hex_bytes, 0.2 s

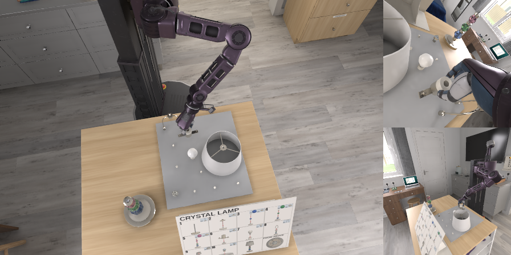R -50 1138 518, 0 100 0, -62 0 -79, 16, tips 13 18 104, 13 59 105, 6 36 56, -8 34 50, -18 33 45. Base. Camera 1248, -3 91 42, 100 3 0

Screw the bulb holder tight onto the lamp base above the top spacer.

9169276438027FF70BFA78008008008008008008008017ED8017FF7F27FE8017EA800800800
